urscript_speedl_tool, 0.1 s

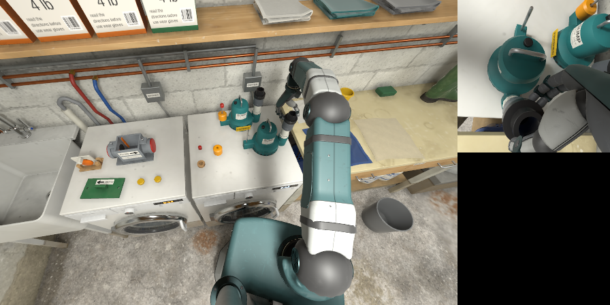R 302 651 623, 55 80 -26, -72 60 33, 59, tips 15 10 124, 21 83 125, 4 84 125. Base. Head 15 58. Camera 879, 0 85 53, 100 0 0

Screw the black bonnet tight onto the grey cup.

speedl(in_tool([-0.018, 0.001, 0.001, 0.04, 1.26, 1.60]), a=5)
rq_move(139)
set_thumb([0.000, 0.000, 0.000])
set_index([0.000, 0.000, 0.000])
set_middle([0.000, 0.000, 0.000])
set_base([0.000, 0.000, 0.00])
set_head([0.00, 0.00])
